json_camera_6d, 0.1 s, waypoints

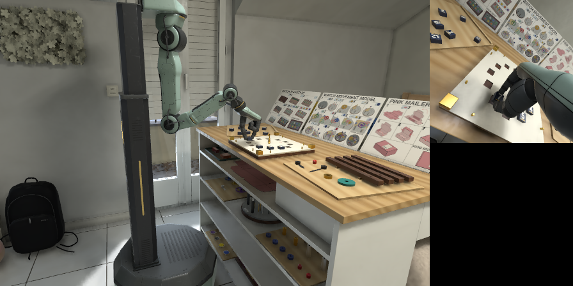R 181 -36 1364, -1 97 25, 94 -8 34, 10, tips 20 35 148, 21 75 150, 9 54 76, -13 52 67. Base. Camera 371, 0 -97 -25
{"arm": {"position": [0.181, -0.036, 1.364], "rotation": [-0.350, -0.240, 0.906, 0.937, -0.083, 0.340], "gripper": 0.010, "thumb": [0.020, 0.035, 0.148], "index": [0.021, 0.075, 0.150], "middle": [0.009, 0.054, 0.076], "ring": [-0.013, 0.052, 0.067]}, "base": [0.000, 0.000, 0.000]}

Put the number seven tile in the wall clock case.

{"arm": {"position": [0.181, -0.036, 1.364], "rotation": [-0.338, -0.240, 0.910, 0.941, -0.079, 0.329], "gripper": 0.000, "thumb": [0.022, 0.047, 0.145], "index": [0.023, 0.065, 0.147], "middle": [0.009, 0.053, 0.077], "ring": [-0.013, 0.052, 0.067]}, "base": [0.000, 0.000, 0.000]}
